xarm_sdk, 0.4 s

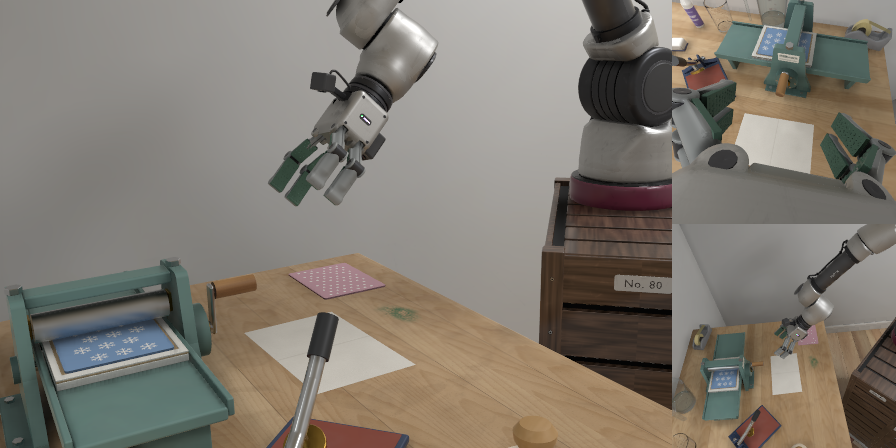R 672 384 206, 40 60 -69, 69 -69 -20, 112. Camera 340 1257 412, 30 -92 -26, -95 -30 -4
arm.set_servo_cartesian([672.5, 383.8, 205.8, -163.7, -44.4, 33.5])
arm.set_gripper_position(850)

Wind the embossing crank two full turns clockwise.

arm.set_servo_cartesian([672.2, 385.2, 204.6, -163.8, -44.2, 33.6])
